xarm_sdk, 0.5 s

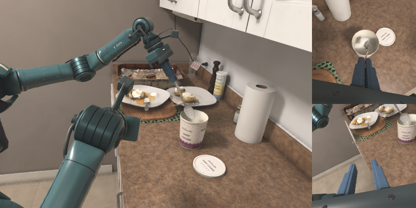R 454 -76 1158, 18 86 -47, 97 -25 -9, 30. L 666 196 1171, 50 -29 -81, -60 -79 -10, 2. Camera 433 -560 1447, 20 88 -44, 98 -20 5
right.set_servo_cartesian([454.4, -75.7, 1157.8, -169.0, -61.3, 66.1])
right.set_gripper_position(229)
left.set_servo_cartesian([665.8, 196.4, 1171.0, -173.3, -35.0, -41.2])
left.set_gripper_position(17)

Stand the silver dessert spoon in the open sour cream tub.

right.set_servo_cartesian([454.3, -75.8, 1157.8, -169.1, -61.4, 66.1])
left.set_servo_cartesian([691.4, 184.1, 1098.7, -174.7, -29.8, -40.5])
left.set_gripper_position(0)
